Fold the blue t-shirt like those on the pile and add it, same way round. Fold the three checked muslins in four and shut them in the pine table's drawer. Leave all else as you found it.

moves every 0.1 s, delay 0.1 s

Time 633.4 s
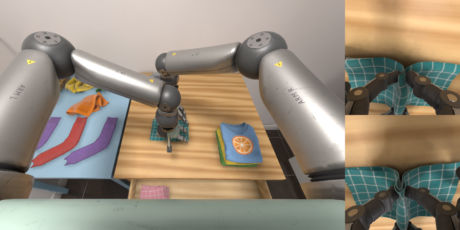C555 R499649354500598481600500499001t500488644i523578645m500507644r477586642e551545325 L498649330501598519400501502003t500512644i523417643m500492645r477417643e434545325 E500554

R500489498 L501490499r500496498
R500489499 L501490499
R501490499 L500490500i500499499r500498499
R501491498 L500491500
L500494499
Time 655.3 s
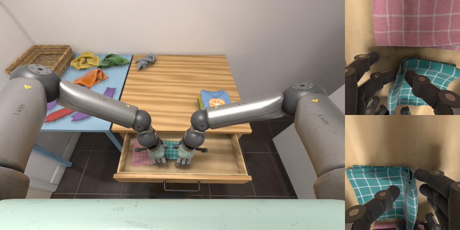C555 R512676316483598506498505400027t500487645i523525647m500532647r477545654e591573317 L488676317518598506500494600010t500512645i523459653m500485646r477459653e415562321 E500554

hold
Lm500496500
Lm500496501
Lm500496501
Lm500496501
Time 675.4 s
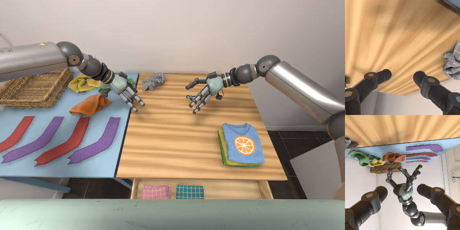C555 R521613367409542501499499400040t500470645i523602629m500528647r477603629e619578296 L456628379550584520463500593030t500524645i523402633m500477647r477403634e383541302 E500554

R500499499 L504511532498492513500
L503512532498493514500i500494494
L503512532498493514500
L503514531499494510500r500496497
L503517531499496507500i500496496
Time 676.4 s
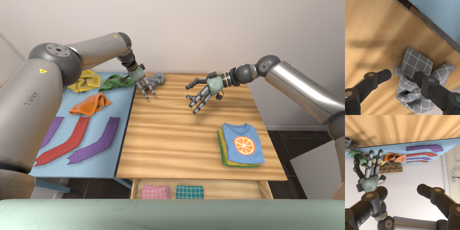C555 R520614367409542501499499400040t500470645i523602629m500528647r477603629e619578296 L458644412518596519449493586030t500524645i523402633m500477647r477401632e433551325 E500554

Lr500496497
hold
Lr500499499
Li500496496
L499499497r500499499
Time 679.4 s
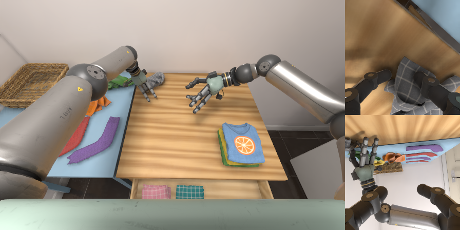C555 R520613367409542501499499400040t500470645i523602629m500528647r477603629e619577296 L459655416518596520449492585030t500524645i523397629m500477646r477399631e444564325 E500554

hold
Lm500500501
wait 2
L499501497t500498500m500502500
Lt500496500m500505500
hold
Lt500496500m500505500
Lt500496500m500505500
Lt500498500m500501500
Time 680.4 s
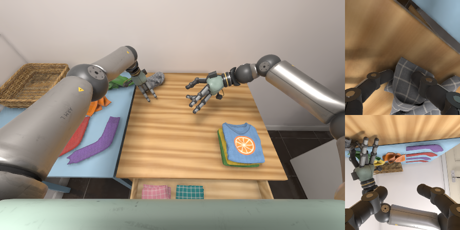C555 R520613367409542501499499400040t500470645i523602629m500528647r477603629e619577296 L459655416518596520449492585022t500521645i523397629m500481646r477399631e444564325 E500554

Lt500497500i500502501m500505499r500499499
Lt500494498i500506505m500510497r500502501
Lt500492498i500506505m500513496r500506505
Li500506505r500507506
Li500506505m500504499r500506504
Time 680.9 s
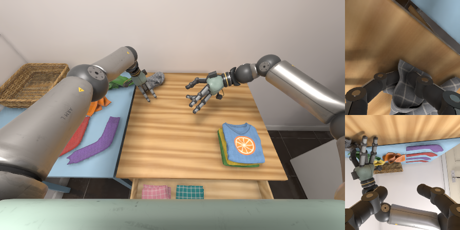C555 R520613367409542501499499400040t500470645i523602629m500528647r477603629e619577296 L459656416518596520449492585004t500514643i523402633m500493643r477405635e444565324 E500554

Lt500500501i500507505m500497502r500503502
Li500507505r500500499
Li500505503r500501500
hold
Li500501501m500499501r500499500
Li500499499m500498501r500497498
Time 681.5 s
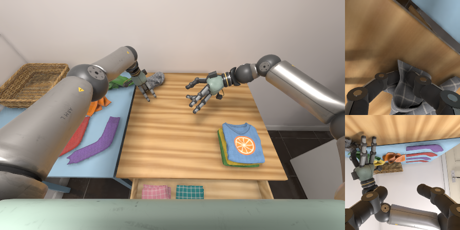C555 R520613367409542501499499400040t500470645i523602629m500528647r477603629e619577296 L459655416518596520449492585004t500513644i523408637m500491645r477409638e444564325 E500554

Lt500498500i500498499m500501500r500497498
Lt500495498i500502501m500507497r500501500
Lt500494498i500507504m500508497r500505503
Li500507504m500507497r500507504
Lt500495498i500507504m500507497r500507504
Li500507504m500508497r500507504
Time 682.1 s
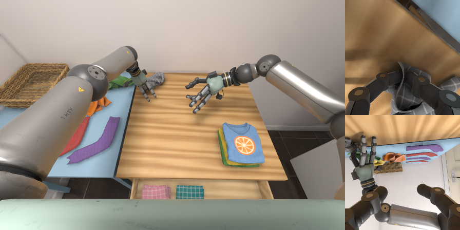C555 R520613367409542501499499400040t500470645i523602629m500528647r477603629e619577296 L459655416518596520449492586000t500511643i523409638m500493644r477412640e444564325 E500554

Li500507504r500506503
Lr500506503
Lt500494498i500507504r500505503
hold
hold
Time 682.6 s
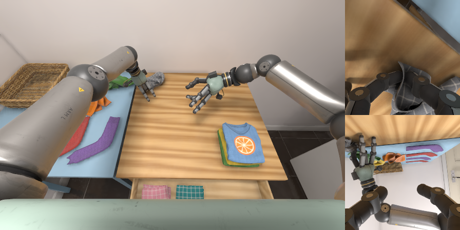C555 R520613367409542501499499400040t500470645i523602629m500528647r477603629e619577296 L459655416518596519449493586000t500511643i523411639m500494644r477420644e445564325 E500554

L500491493
L501481490i500507504r500501500
L502476488501501501500i500506503
L503477485500503501500t500497499i500505503m500505499
L503477485499505500500t500499500i500501501m500502500r500497498
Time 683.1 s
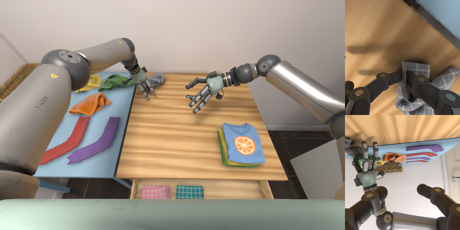C555 R520613367409542501499499400040t500470645i523602629m500528647r477603629e619577296 L460648412518596520450491586000t500510644i523419643m500493645r477423645e436555325 E500554

L503479485499505501500i500497499r500494497
L503480485499505501500t500498499i500495497r500492496
L503481487499505501500t500497499i500495497r500493497
L501487492499503500500i500495497
L500495496r500497498
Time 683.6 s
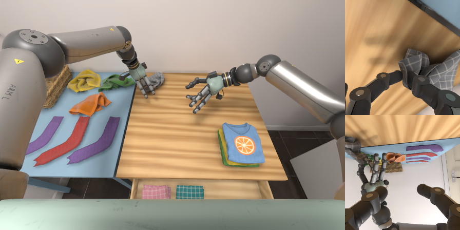C555 R520613367409542501499499400040t500470645i523602629m500528647r477603629e619577296 L462637406518597517458492590000t500511644i523415641m500493645r477414641e426544324 E500554

hold
Lm500503499
L499500498
hold
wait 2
L501486493500502500500
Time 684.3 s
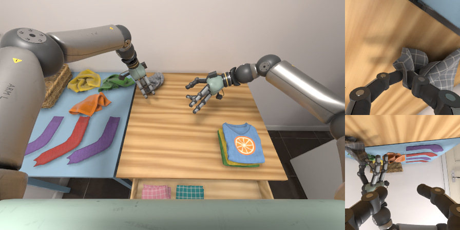C555 R520613367409542501499499400040t500470645i523602629m500528647r477603629e619577296 L462637406518597517458492590000t500511644i523413640m500493645r477412640e426543324 E500554

L503474487499505501500
L503468485499506501500
L504469484498505501500
L503470485498505501500
L504470486499506501500
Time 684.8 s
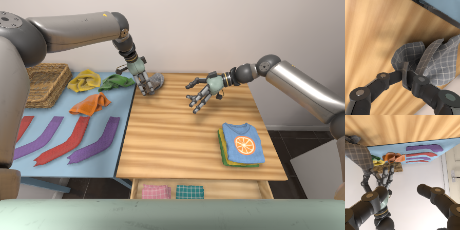C555 R520613367409542501499499400040t500470645i523602629m500528647r477603629e619577296 L464624400518597514465493593000t500511644i523413640m500493645r477412640e422534322 E500554

L504470486499506501500
L503470485498505501500
L504471484498505501500
L506472482499505501500
L507474480499504501500
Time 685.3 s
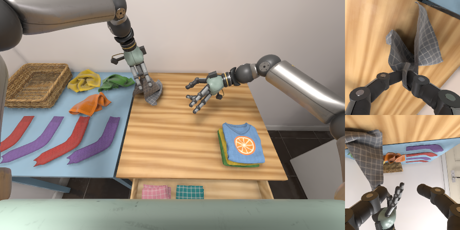C555 R520613367409542501499499400040t500470645i523602629m500528647r477603629e619577296 L466608392517598510475495597000t500511644i523413640m500493645r477412640e420523319 E500554

L507474480499504501500
L507474480498505500500
L507474480498505500500
L507474480499504501500
L507475481499504501500
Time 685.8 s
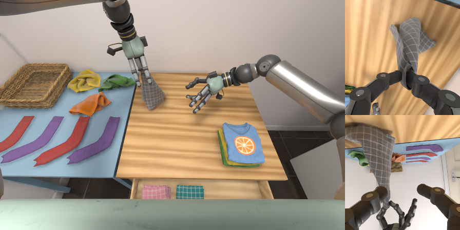C555 R520613367409542501499499400040t500470645i523602629m500528647r477603629e619577296 L470594382517598506484496599000t500511644i523413640m500493645r477412640e418514314 E500554

L508474481499504501500e506482492
L508474480499505501500e508476489
L507475478498504500500e505479489
L506476477499503500500
L506477477499503501500
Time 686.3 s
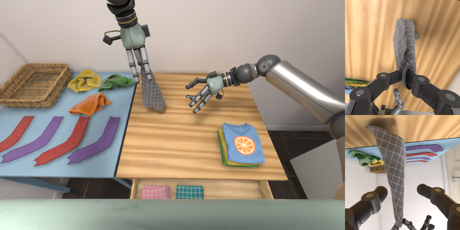C555 R520613367409542501499499400040t500470645i523602629m500528647r477603629e619577296 L475581371515599503492498600000t500511644i523413640m500493645r477412640e418503308 E500554

L506477477499503501500e504481486
L507478476499503500500e504480485
L507478475499503500500
L506478475499503500500
L505479478499503500500e505483485
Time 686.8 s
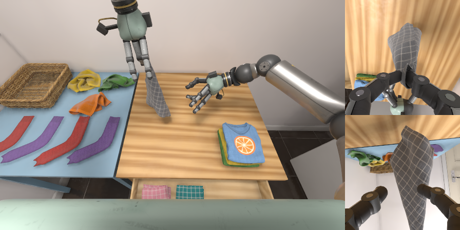C555 R520613367409542501499499400040t500470645i523602629m500528647r477603629e619577296 L479568359514599501497499600000t500511644i523413640m500493645r477412640e417493300 E500554

L503487487e507486489
hold
L499500499
hold
hold
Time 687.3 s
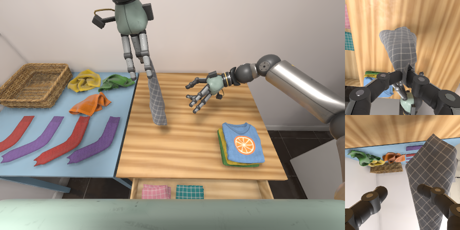C555 R520613367409542501499499400040t500470645i523602629m500528647r477603629e619577297 L480563353514599500500500600000t500511644i523413640m500493645r477412640e418488296 E500554

hold
hold
hold
hold
hold
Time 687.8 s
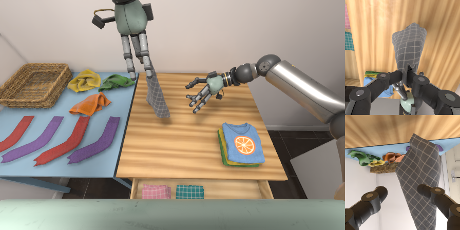C555 R520613367409542501499499400040t500470645i523602629m500528647r477603629e619577297 L480563353514599500500500600000t500511644i523413640m500493645r477412640e418488296 E500554

hold
hold
hold
hold
hold
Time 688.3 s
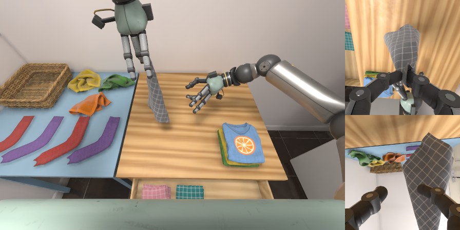C555 R520613367409542501499499400040t500470645i523602629m500528647r477603629e619577296 L480563353514599500500500600000t500511644i523413640m500493645r477412640e418488296 E500554

hold
hold
hold
hold
hold
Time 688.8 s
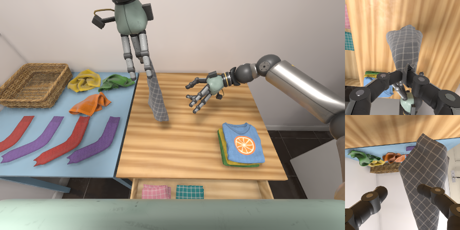C555 R520613367409542501499499400040t500470645i523602629m500528647r477603629e619577296 L480563353514599500500500600000t500511644i523413640m500493645r477412640e418488296 E500554

hold
hold
hold
hold
hold
